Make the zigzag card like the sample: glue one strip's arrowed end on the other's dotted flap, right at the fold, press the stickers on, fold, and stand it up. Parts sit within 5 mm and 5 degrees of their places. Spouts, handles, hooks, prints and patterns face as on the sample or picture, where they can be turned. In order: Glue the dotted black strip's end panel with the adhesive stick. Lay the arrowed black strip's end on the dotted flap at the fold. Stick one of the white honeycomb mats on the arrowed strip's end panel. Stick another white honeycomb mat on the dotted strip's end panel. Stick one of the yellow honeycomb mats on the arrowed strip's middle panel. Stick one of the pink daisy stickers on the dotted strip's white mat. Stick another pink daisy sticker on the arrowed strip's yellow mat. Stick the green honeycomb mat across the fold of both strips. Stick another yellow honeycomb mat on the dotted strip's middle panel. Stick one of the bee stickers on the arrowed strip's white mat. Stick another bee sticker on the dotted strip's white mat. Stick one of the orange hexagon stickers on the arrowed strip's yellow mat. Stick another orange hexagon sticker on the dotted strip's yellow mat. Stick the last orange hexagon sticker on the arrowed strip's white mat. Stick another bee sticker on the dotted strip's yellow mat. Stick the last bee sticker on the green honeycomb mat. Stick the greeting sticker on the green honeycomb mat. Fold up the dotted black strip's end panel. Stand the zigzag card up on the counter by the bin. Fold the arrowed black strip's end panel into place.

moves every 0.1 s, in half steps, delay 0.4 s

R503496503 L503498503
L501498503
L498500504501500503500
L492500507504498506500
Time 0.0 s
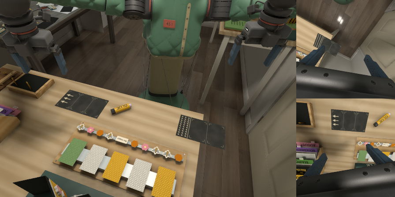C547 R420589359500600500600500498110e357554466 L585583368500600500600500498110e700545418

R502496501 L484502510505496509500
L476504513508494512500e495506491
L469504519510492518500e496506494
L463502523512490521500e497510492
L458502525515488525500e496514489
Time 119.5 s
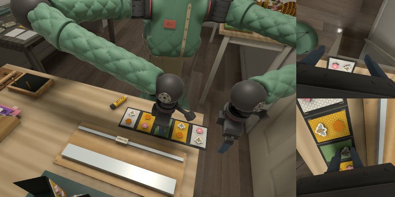C547 R518642341500600500471500404028e409553397 L570638331500600500472500404110e681578393

R501508503
R499508502
R499508502
hold
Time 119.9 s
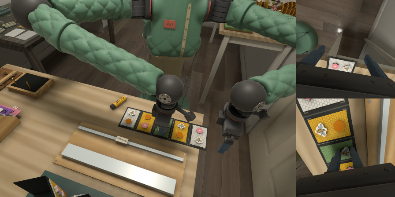C547 R518643341500600500472500404028e409554397 L570638331500600500472500404110e681578393

hold
R499496502
R499486502
R498484504
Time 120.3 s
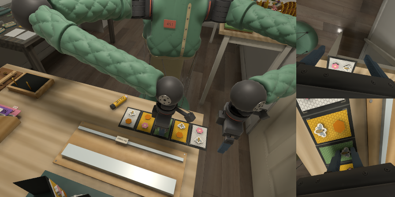C547 R518644341500600500472500404028e409555396 L570638331500600499472499404110e681578393

R498488504
hold
hold
R499484502
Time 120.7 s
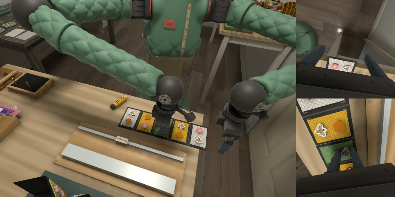C547 R518643341500600500472500404028e409554397 L570638331500600500472500404110e681578393

R499476502
R499484502
R501502503e513504491
R501516503
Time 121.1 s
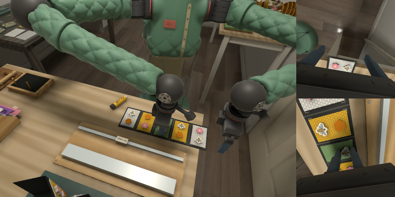C547 R518641341500600500472500404028e409554397 L570638331500600500472500404110e681578393

R499520502
R499518502
R499512502
R499508502
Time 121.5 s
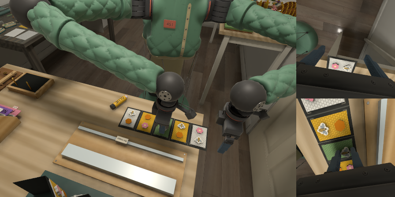C547 R518641341500600500472500404028e409553397 L570638331500600500472500404110e681578393

R499508502
hold
hold
R499496502
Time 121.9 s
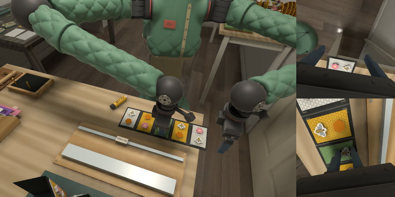C547 R518644341500600500472500404028e409554397 L570638331500600500471499404110e681578393

R499486502
R499484502
R500488504
hold
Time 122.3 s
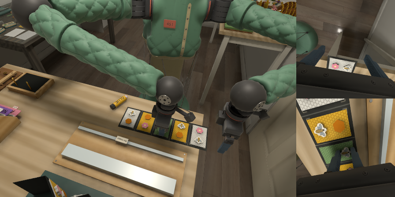C547 R518644341500600500472500404028e409554397 L570638331500600500472500404110e681578393

hold
hold
R499502502500502500510
R499506502500500500507
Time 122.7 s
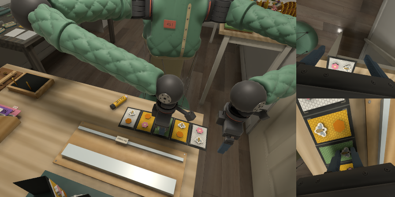C547 R518642341500600500472500404028e409554397 L570638331500600500472500404110e681578393

R499496502500500500500
R496480500
R480466495
R461464489
R439474479e474500519
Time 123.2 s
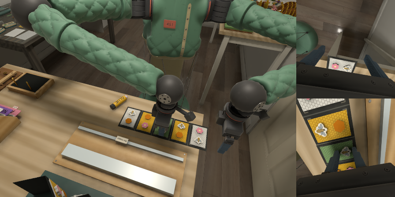C547 R518643341500600500472500404038e409554397 L570638331500600500472500404110e681578393

R422486473500502500500e468506523
R417494471e462512525
R415496470
R417498471500502500500
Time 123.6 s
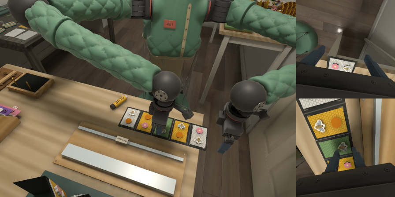C547 R512637339500600500472500404035e404552401 L570638331500600500471499404110e681578393

R420498472
R427500473
R443502480
R469500490
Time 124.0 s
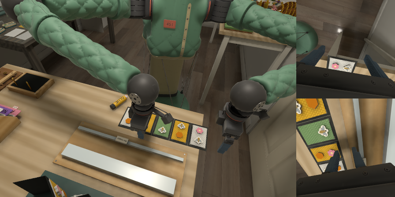C547 R494637332500600500471500404035e394554408 L570638331500600500472500404110e681578393

R490498498
hold
hold
hold
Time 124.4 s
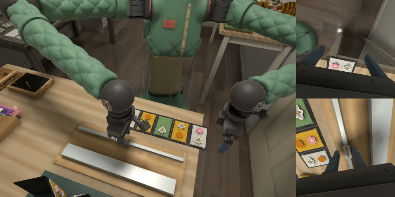C547 R480637327500600500470500405035e389557412 L570638331500600500472500404110e681578393

hold
R503496503
R505496504
hold
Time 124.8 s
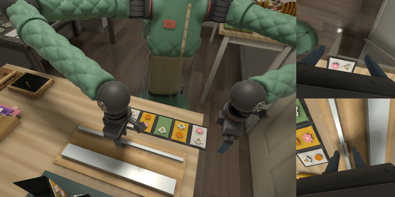C547 R480637327500600500470500405035e389557412 L570638331500600500471500404110e681578393

R502496501
Re511498490
hold
hold
R499510506499502502500
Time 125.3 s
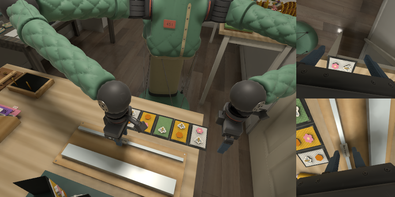C547 R480637327500600500470500405035e389557412 L570638331500600500471500404110e681578393

R496520509
R497516507502502501500
hold
hold
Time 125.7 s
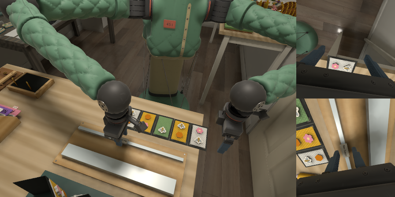C547 R480638327500600500470500405035e389556412 L570638331500600500472500404110e681578393

hold
R501496503500500500474
hold
hold
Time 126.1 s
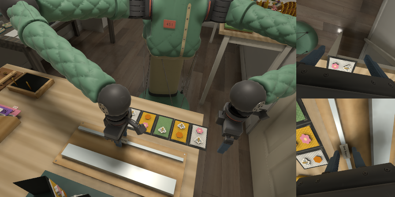C547 R480641328500600501469501405035e389557412 L570638331500600500472500404110e681578393

R502498501
hold
hold
R501492503
R501482503
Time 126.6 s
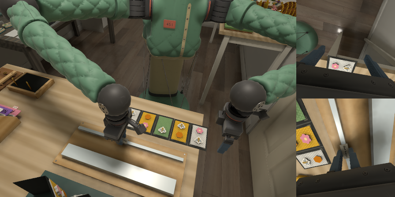C547 R480641328500600501469501405019e389557412 L570638331500600500472500404110e681578393

R516478509
R543482526
R568488540499498502500
R584492547e540492466
R589496550500498500500e546492462
R590498552e549494461
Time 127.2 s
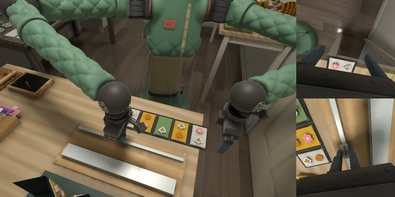C547 R482638329500600501469501405019e390555412 L570638331500600500472500404110e681578393

R590498554e551496460
R591498555501498498500e554496459
R581508548e551502462
R564522538500498500500
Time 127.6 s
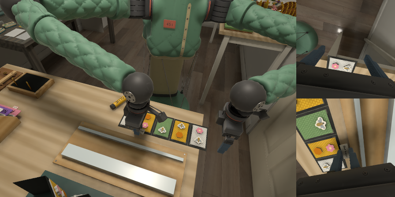C547 R497637337499600500470500405019e396553407 L570638331500600500472500404110e681578393

R541524525
R518512513
hold
hold
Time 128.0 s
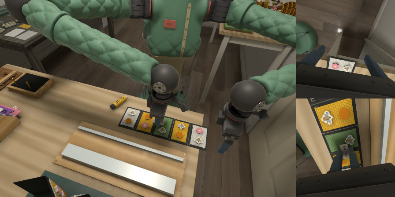C547 R517639349499600501471500404019e407551399 L570638331500600500471500404110e681578393

hold
hold
hold
R497498501
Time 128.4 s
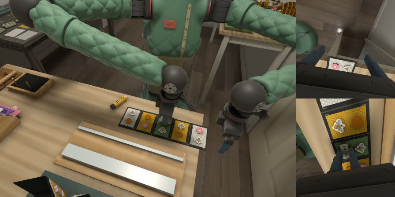C547 R521642351499600500471500404019e409552398 L570638331500600500471500404110e681578393

hold
hold
hold
R498502504499502497500
R497508505499504497500
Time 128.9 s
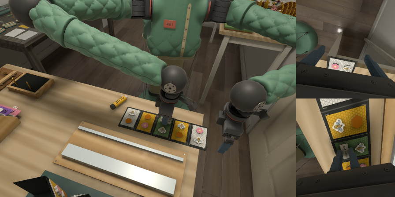C547 R521642351499600501471500404019e409552398 L570638331500600500472500404110e681578393

R498510504
R499508502
R499508502
R499510502
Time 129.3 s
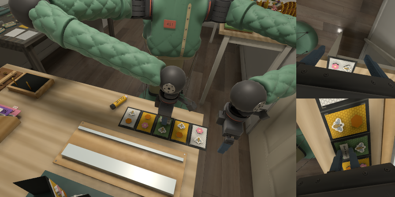C547 R520642351500600500470500405019e408552398 L570638331500600500471500404110e681578393

hold
R499508502
R499498502
R499488502
